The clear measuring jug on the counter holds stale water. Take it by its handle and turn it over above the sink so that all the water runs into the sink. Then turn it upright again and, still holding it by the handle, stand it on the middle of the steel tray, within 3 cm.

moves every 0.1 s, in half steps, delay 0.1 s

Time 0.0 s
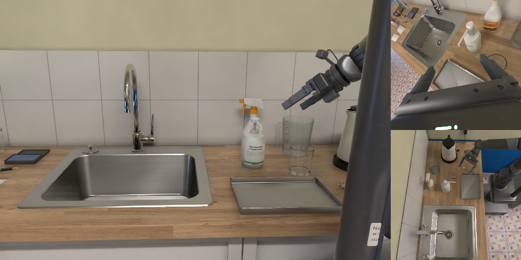C516 R574544480438565544568516572110e589480359

hold
R500500502502498498500
R503498506507494491500
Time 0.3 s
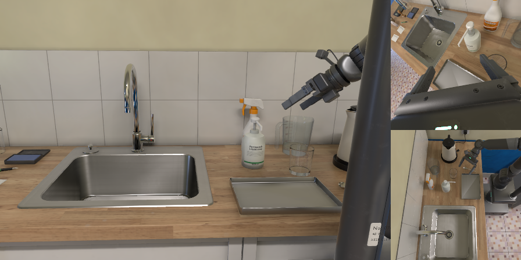C516 R574544480438565544568515572110e589480359

R503498512514486482500
R506496517521478473500
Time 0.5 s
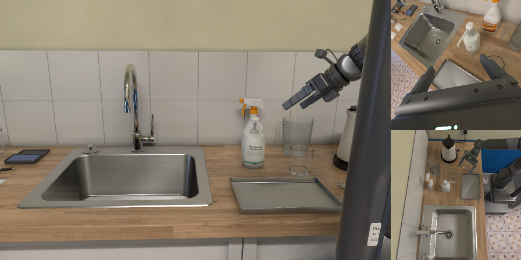C516 R574544480440566545566510574110e589480359

R507498523526470464500
R508496529531462456495
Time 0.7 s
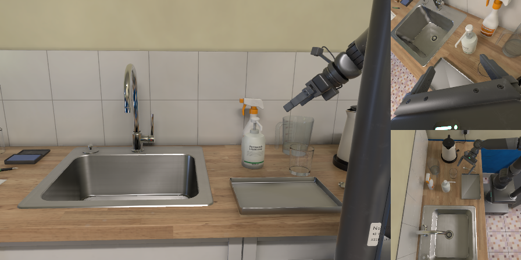C516 R575544483443569545559497580110e589480360

R506498533532456452500
R506500533532454450497
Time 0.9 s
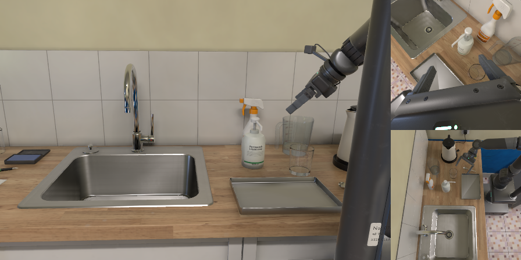C516 R576544486448573545545478587105e589480362

R506500533530454450500
R504500534528452450496
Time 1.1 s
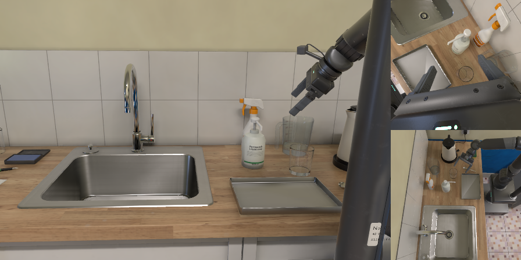C516 R576544490456578545518458589102e590480365

R502502534524450451500
R502504534522450449495
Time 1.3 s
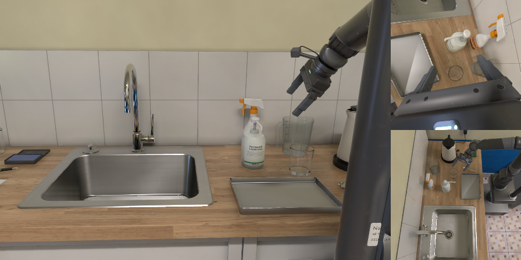C516 R577544493461580545500451587098e590480367

R500506532520450449500
R500504532518448451495
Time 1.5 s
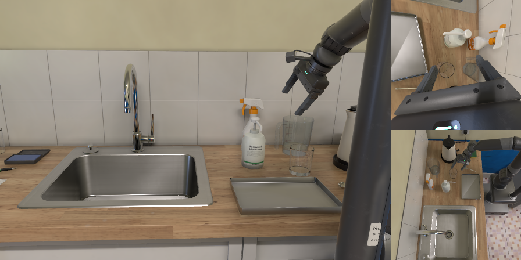C516 R577545497468584545474447581093e590479370

R500506532516446452500
R498508532514446450495
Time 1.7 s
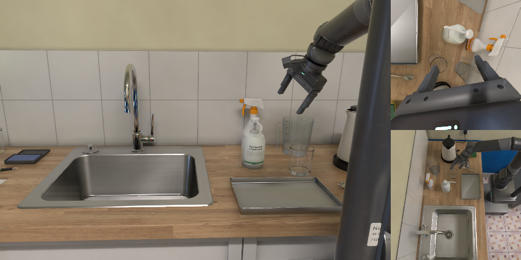C516 R577545500474586544450449570088e590479373

R496508531510446450500
R496508531508444451496
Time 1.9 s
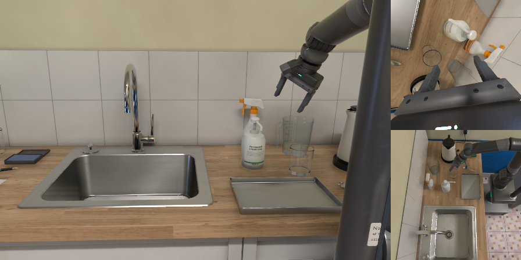C516 R576546504483588544424460551083e590480379

R496508531506444451500
R496508531502444451495
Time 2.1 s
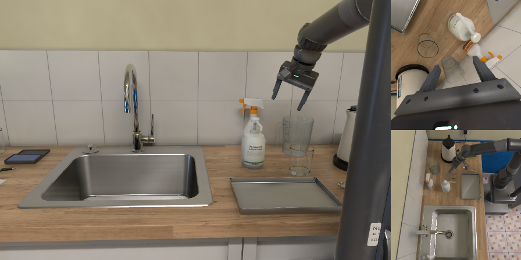C516 R576547507489589543412471537079e590480381

R496510529500444452500
R496512529498444452496
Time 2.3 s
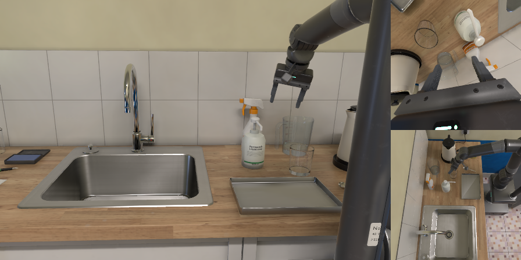C516 R576548510496591542402487518074e589480385

R494510529494442452500
R494512529492442453496
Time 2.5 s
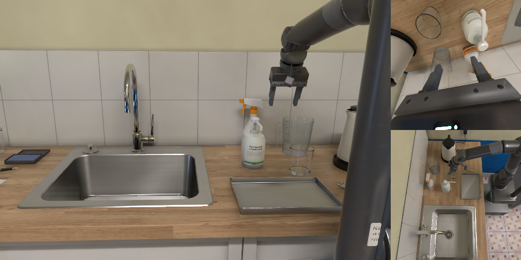C516 R575550514505592540401509492070e588481392

R493512527490442455500
R493512527488444455497
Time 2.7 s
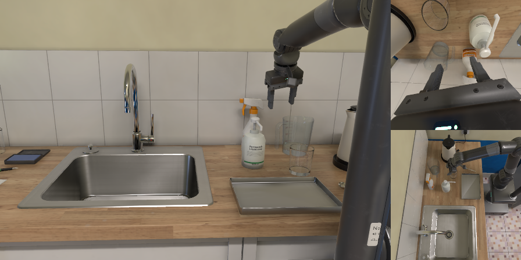C516 R574551516510591539405521476066e588482394

R493512527484444456500
R491512527482442456500
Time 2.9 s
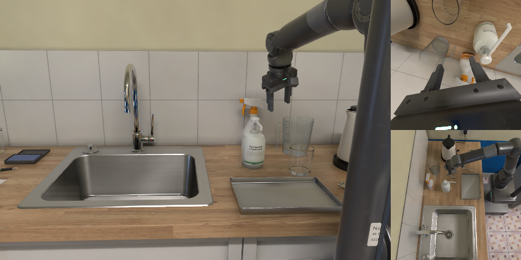C516 R574552519517591537417534456063e587483399

R491514527478442456500
R493514525476444457497
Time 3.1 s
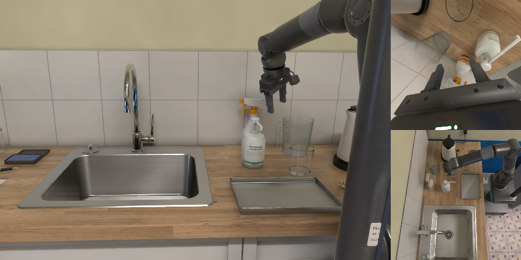C516 R573553521524590535435542437063e586484404

R493514525474444457500
R491514525473444459500
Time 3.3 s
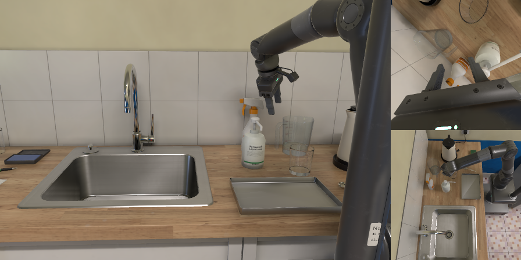C516 R572555524531589533457544421060e585486409

R493516525471446459500
R495516523467446460500
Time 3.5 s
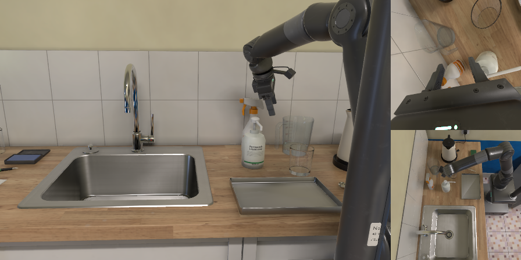C516 R571557527538587531480540410060e583488414

R493516523465446460500
R493518523463448462500
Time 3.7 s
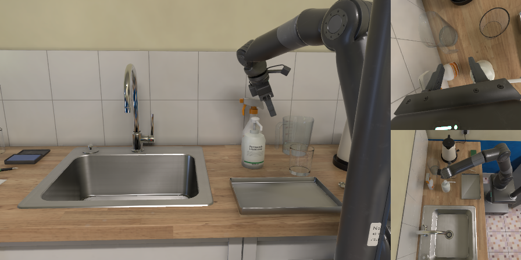C516 R571558529545585528504529404060e582490419

R493520525466454468500
R493522525471464475500
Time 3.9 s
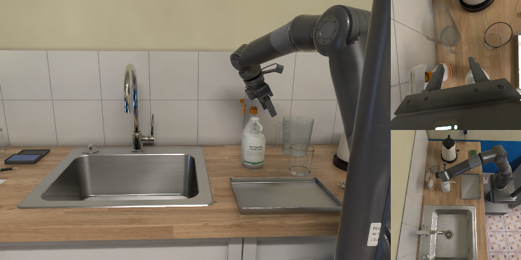C516 R570561533552582525529511405060e579495427

R495524523482476484500
R501524520493490493500
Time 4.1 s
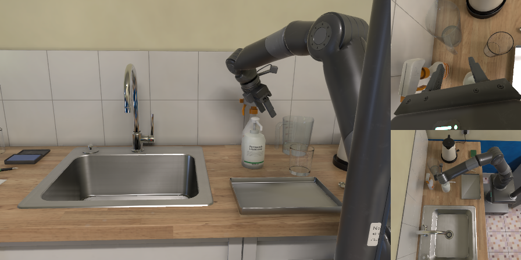C516 R569563534554580524537502407060e578496429

R502518514
hold
